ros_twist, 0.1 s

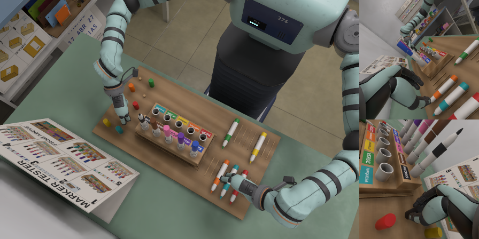R 583 -273 53, 0 0 -100, 74 68 0, 13, tips 13 26 105, 18 52 106, 3 53 106. L 597 157 113, 1 -17 -98, -5 98 -17, 27, tips 12 -19 105, 17 -59 105, 3 -59 105. Base. Camera 747 77 922, -28 -20 -94, -54 84 -2

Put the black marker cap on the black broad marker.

right_twist: {linear: {x: -0.016, y: 0.027, z: 0.184}, angular: {x: 0.00, y: 0.00, z: 0.00}}
right_gripper: {position: 0.000}
right_thumb: {thumb_x: 0.000, thumb_y: 0.000, thumb_z: 0.000}
right_index: {index_x: 0.000, index_y: 0.000, index_z: 0.000}
right_middle: {middle_x: 0.000, middle_y: 0.000, middle_z: 0.000}
left_twist: {linear: {x: 0.000, y: 0.000, z: 0.000}, angular: {x: 0.00, y: 0.00, z: 0.00}}
left_gripper: {position: 0.026}
left_thumb: {thumb_x: 0.000, thumb_y: 0.000, thumb_z: 0.000}
left_index: {index_x: 0.000, index_y: 0.000, index_z: 0.000}
left_middle: {middle_x: 0.000, middle_y: 0.000, middle_z: 0.000}
cmd_vel: {linear: {x: 0.000, y: 0.000}, angular: {z: 0.00}}
